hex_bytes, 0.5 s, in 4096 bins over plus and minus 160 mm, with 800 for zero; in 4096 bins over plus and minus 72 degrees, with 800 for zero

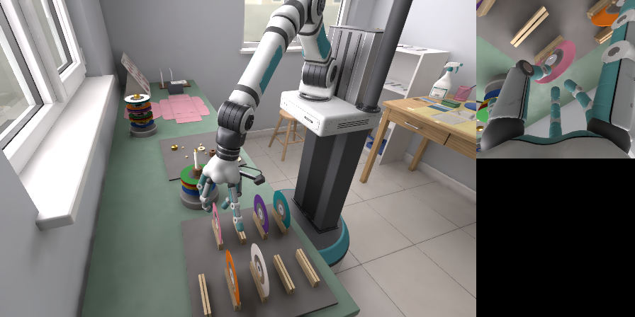R -54 469 495, -21 97 -16, -94 -24 -25, 33, tips 0 -25 147, 111 -36 131, 14 20 147, -14 19 147, -113 -37 129. Base. Camera 606, 1 54 84, 100 -2 0

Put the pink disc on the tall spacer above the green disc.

7E97E5884800800800EE580087C7F58008008007B97A57F88487A57F8800800800800800800
